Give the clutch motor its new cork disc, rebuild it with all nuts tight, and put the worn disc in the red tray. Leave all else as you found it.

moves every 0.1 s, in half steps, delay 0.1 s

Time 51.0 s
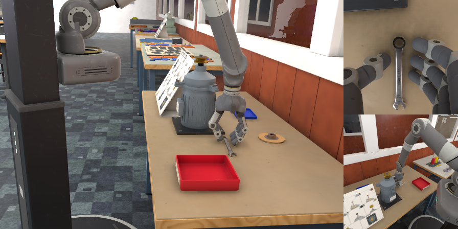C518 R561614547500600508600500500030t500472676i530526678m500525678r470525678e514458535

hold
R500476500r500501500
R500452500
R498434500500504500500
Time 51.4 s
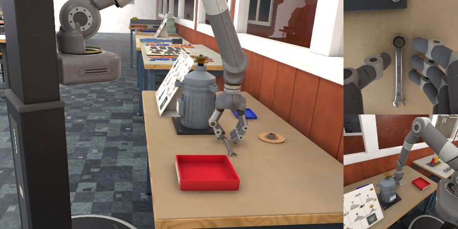C518 R561610547500600508600500500030t500472676i530526678m500525678r470526678e513457535

R498434500500506500500
R500456500500504500500
hold
hold
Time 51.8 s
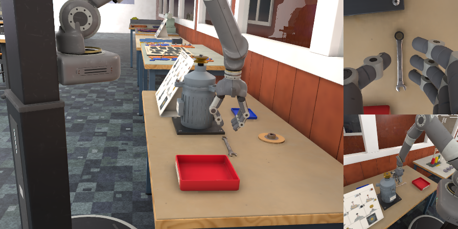C518 R561599547501600508600499497030t500472676i530526678m500525678r470526678e506448535

hold
Ri500501500m500501500
Rt500491504i500514503m500510503r500513503
Rt500470507i500539506m500530506r500545504
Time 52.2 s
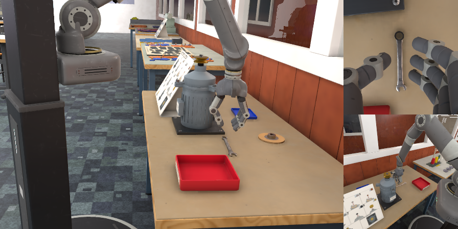C518 R561599547501600508600500497031t500472676i530526678m500526678r470526678e506448535

Rt500448503i500572495m500548503r500578492
Rt500444497i500575483m500550498r500582478
Rt500461495m500539494
Rt500479495
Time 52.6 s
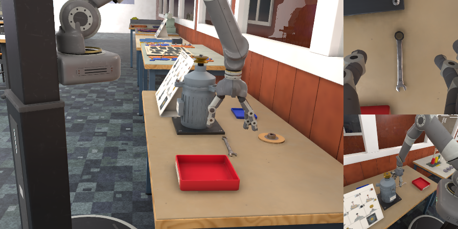C518 R561600547501600508600500497116t500430682i530590678m500569683r470596676e506448535

Rt500489496i500516489r500511491
Ri500512491
R500498500t500501498i500509492m500497499
R500490500498502500500t500511499m500489500
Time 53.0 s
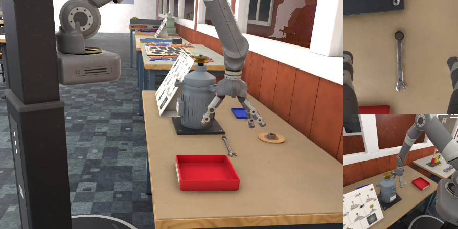C518 R561599547501600508600500497153t500408677i530623659m500590678r470624658e506448535

R498480502498504500500i500502498m500489500
R494472501500504500500t500510499m500489500
R490468501500506500500t500508499m500489499
R486466503498508502500t500507500m500489500
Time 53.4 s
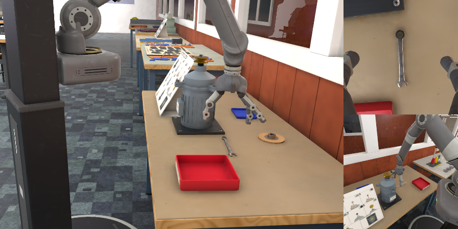C518 R560595547501600507600499494133t500421676i530621660m500576679r470625657e504445536

R482462504498508502500t500506500m500489500
R475460506500508500500t500507500m500488500
R471460505500508500500t500507500m500489500
R471460507498508500500t500508500m500489500
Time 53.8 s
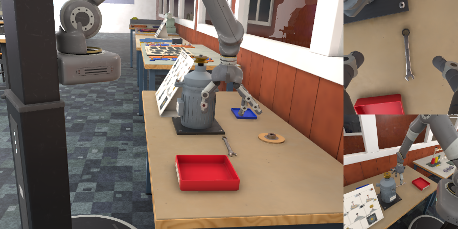C518 R555586548501600507599499488111t500428676i530622660m500562678r470625657e497439537

R469460509498510502500t500508500m500488500
R467462509498510502500t500509500m500488499
R469462511498510502500t500509500m500488494
R468462515498510502500t500509500m500488488
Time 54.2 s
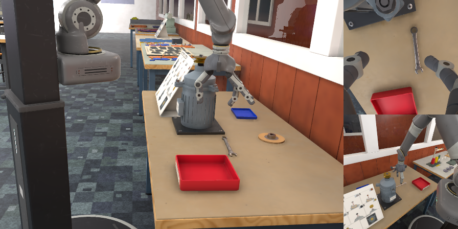C518 R549578550502600505598499481092t500436676i530622660m500550678r470625657e488431538

R468464517500510502500t500509499m500487483
R470464517500510502500t500509499m500489487
R472464517498510502500t500509498m500490493
R474464522498510500500t500512491m500490498
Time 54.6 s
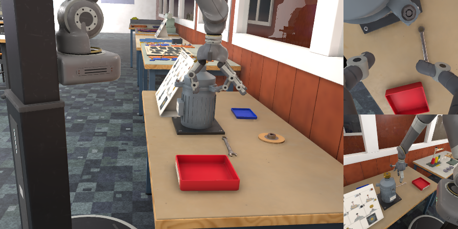C518 R542570553501600505596500473065t500445676i530622660m500533662r470625657e478426539

R473464526498512500500t500512488m500495500
R477462526498512502500t500513484m500495500
R479462528498510502500t500512488m500497500
R483462529498510502500t500509493
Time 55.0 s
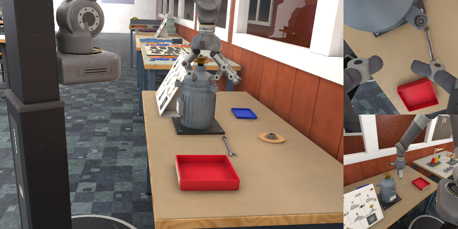C518 R536562559502600503593499464042t500460665i530622660m500526660r470625657e469421539

R485462529498510502500t500507498
R489464533500510502500t500505500
R493464535500512502500t500505501
R495464534498510502500m500498499r500500501
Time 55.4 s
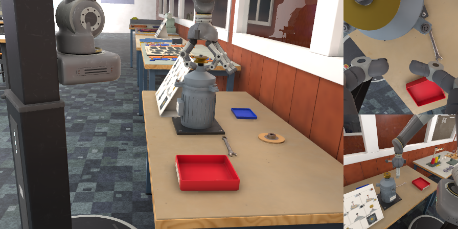C518 R533553565501600502590500457030t500470657i530622660m500523660r470625657e462419539

R497464536498510502500t500505499i500500499m500494497r500496504
R499466536498510500500t500501500i500503497m500499500r500499500
R500466538500510500500t500503498i500501499m500495498r500498502
R502466538500510502500t500501501m500503502r500503497
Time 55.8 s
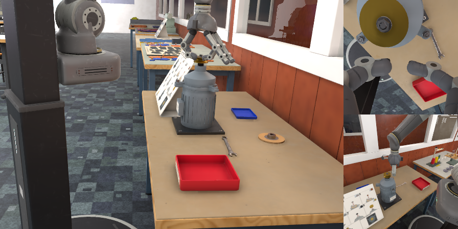C518 R532544574501600500586499449022t500474657i530620662m500520659r470622660e459418539

R504466539500508502500i500503497
R507470537500508500500t500500501i500505496
R507472535500508500500
R507476529498506502500
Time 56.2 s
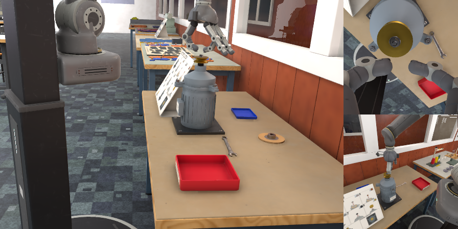C518 R533537583501600500582500443024t500475658i530620661m500522660r470622659e458418541

R510480525498504502500i500505496
R508484523500504500500
R504488518i500502498
R503494510500502500500
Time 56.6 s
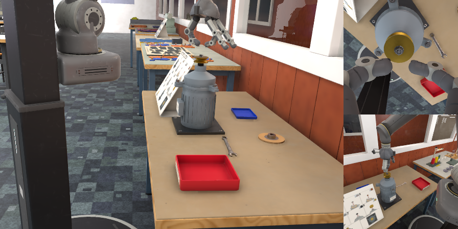C518 R535533588500600499580500440024t500475658i530624658m500522660r470622659e459419544

R502498502
hold
hold
R498518498502500500500
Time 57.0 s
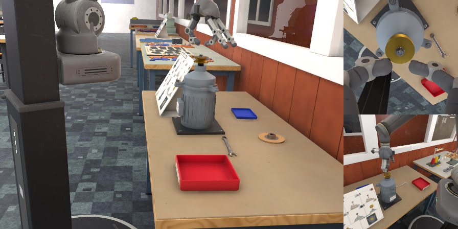C518 R535532589500600499579500439024t500475658i530625657m500522660r470622659e459419544

R498536498
R500538500502502500500
R500532500
R498524498
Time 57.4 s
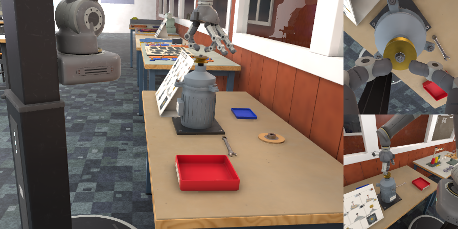C518 R535539589500600500579501439024t500475658i530625657m500522660r470622659e461420546

R500516498
R500508500
hold
hold
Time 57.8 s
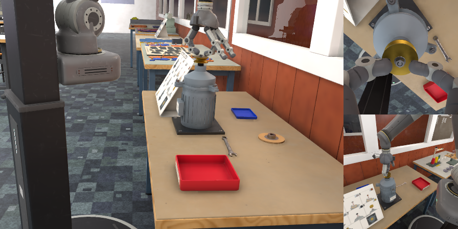C518 R535542589500600500579501439024t500475658i530625657m500522660r470622659e462421547

Rt500504500m500496500r500503497
Rt500505500m500495500
Rt500505500m500495500
Rt500504500m500495500r500503497
Rt500503500m500495500
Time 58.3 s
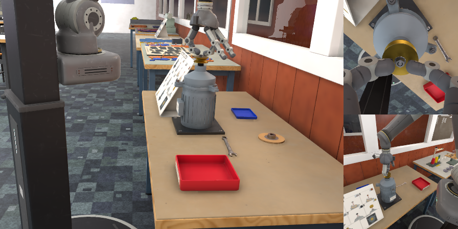C518 R535542589500600501579501439015t500480658i530625657m500518660r470622660e462421547

Rt500503500m500495500
Rt500504500m500495500
Rt500504500m500495500
Rt500504500m500499500
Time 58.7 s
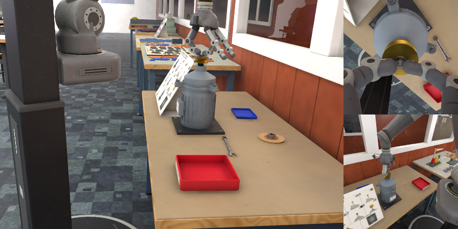C518 R535542589500600501579501439007t500482658i530625657m500513660r470621660e462421547

Rt500500499m500499499
Rt500502498i500498502m500496497r500502498
Rt500503497i500493506m500492495r500499501
Rt500505497m500490495r500495504
Ri500493506r500492506
Ri500492506r500492506
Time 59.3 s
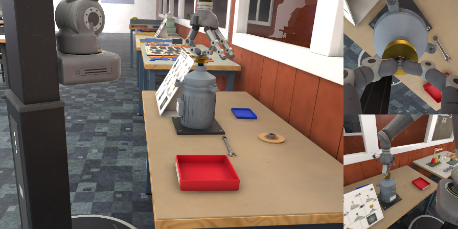C518 R535542589500600501579501439006t500483658i530621660m500512660r470619662e462421547

Ri500492506r500492506
Ri500492506r500492505
R498500502500496500500t500507496i500493505m500488493r500496503
R498500502500472500500t500511493i500496502m500481488r500500499
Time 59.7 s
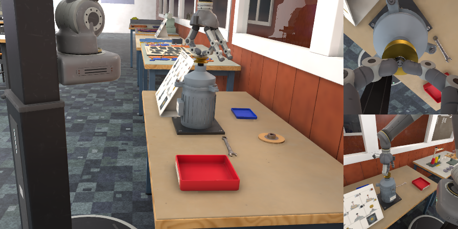C518 R535542588500600501579501439006t500483658i530611668m500512660r470609669e462421547

R498500502500446500500t500515490i500500499m500475483r500499500
R498500502500420498500i500499500r500500499
R498500502500402498500i500494503m500474483r500502498
R498500502500396500500t500515490i500492505
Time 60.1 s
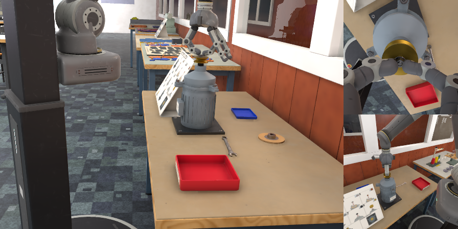C518 R535542589500600500596500473006t500484658i530608670m500512660r470603674e463421545

R498500500500396500500i500492504
R498500500500398500500i500494503
R498500500500400500500
R498502500500402500500i500496502
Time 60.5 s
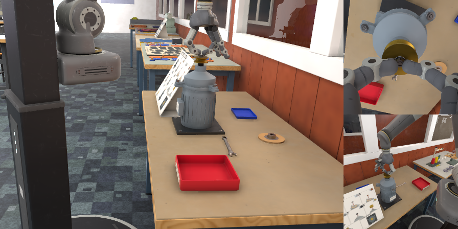C518 R535542589500600501591499541005t500484658i530600674m500512661r470602674e465421542

R500502500500402500500
R500500498500402500500
R500500498500400500500
R500502498500402500500
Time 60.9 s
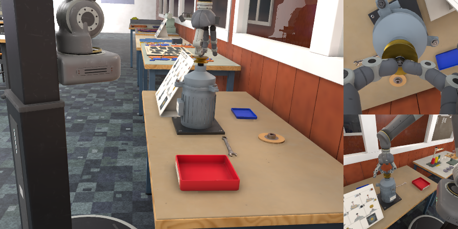C518 R535542589500600501528499596005t500484658i530595676m500512661r470602674e467421539

R500502498500402500500
R500502498500400500500
R500502498500402498500
R500502498500402498500
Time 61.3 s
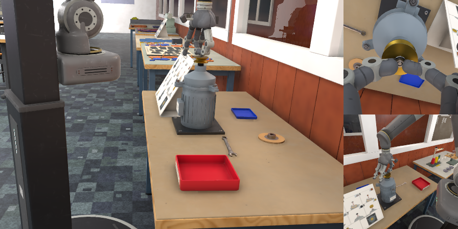C518 R534542589500600500453499588005t500484658i530595676m500512661r470602674e469421536

R500502498500402500500
R502502498500422500500t500509495m500485491r500503498
R502502498500462500500t500501499m500498499r500501500
R502502500500504500500t500498500m500501500
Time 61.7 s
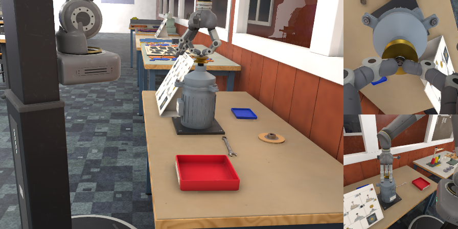C518 R534542589500600501407500537005t500484658i530595676m500512661r470602674e471421533

R502502500500538500500t500497500m500503500r500501499
R502500500500564500500t500495500m500504500
R500500500500584500500t500497500
R500500500500596502500i500508496m500503500r500505497
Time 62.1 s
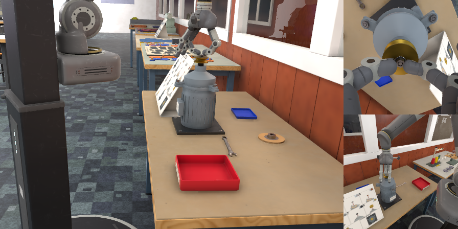C518 R535542589500600501418500557010t500481658i530595676m500515661r470602674e470421534

R500500500500600502500i500517491r500514491
R500500500500598500500t500501500i500517490r500518488
R500500502500598500500i500516490r500515488
R500498500500598500500i500511491r500510492
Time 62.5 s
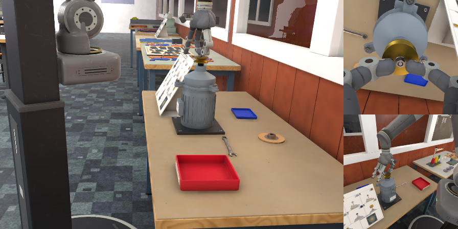C518 R535542589500600501470499596014t500480658i530606671m500517661r470610669e468421537

R502500500500600500500i500512491r500505496
R500500500500600500500i500508493r500508493
R500500500500598500500r500505496
R500500498500598500500
